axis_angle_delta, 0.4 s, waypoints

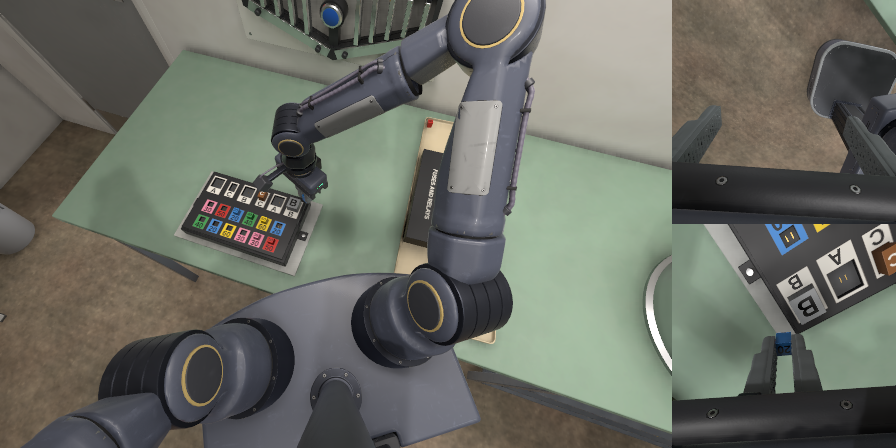R 391 -37 112, 0 -1 -100, 86 52 0, 13. L 171 461 356, 0 0 -100, 10 -99 0, 110. Base. Head -15 66. Camera 29 -15 744, 39 -10 -91, -26 -97 0

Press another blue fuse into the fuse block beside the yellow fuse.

right position: -3.4 8.2 -2.0; rotation: 0.00 0.00 1.00 24.7; gripper: 0.0
base: 0.0 0.0 0.0
